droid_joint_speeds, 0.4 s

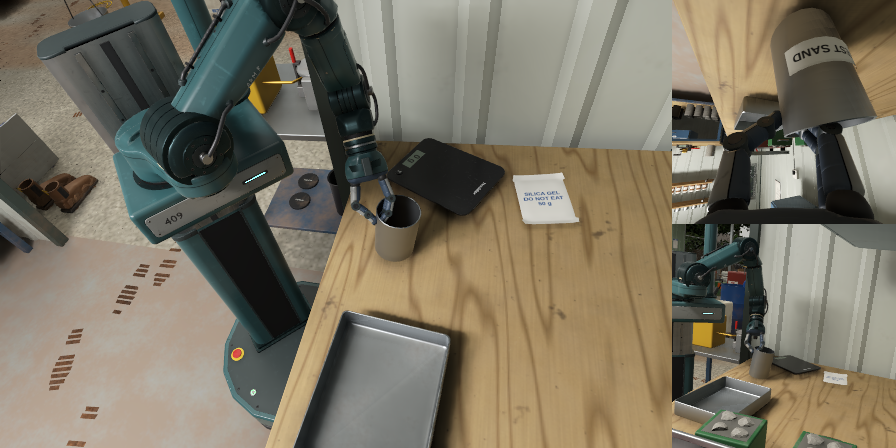R joints -17 -84 51 116 -48 46 75, 272 280 106, 59 -22 -78, 34 94 0, 0, tips 0 -6 121, 10 5 123, -10 7 123. Torso joints 859. Camera 724 59 704, -62 19 -76, 48 86 -18

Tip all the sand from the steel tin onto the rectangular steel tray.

[0.26, 0.33, -0.69, 0.22, 0.50, -0.13, -0.69, 1.00, 0.000, 0.000, 0.000, 0.000, 0.000, 0.000, 0.000, -0.004, -0.002, 0.000]
